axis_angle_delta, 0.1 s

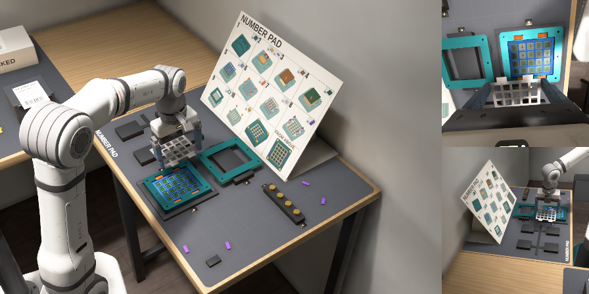R 390 275 72, 5 -7 -100, -98 -20 -4, 102. Camera 134 -634 985, 27 67 -69, 93 -38 0

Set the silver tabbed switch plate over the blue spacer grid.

position: -1.2 -5.5 0.0; rotation: -0.98 -0.20 0.00 1.8; gripper: 9.2
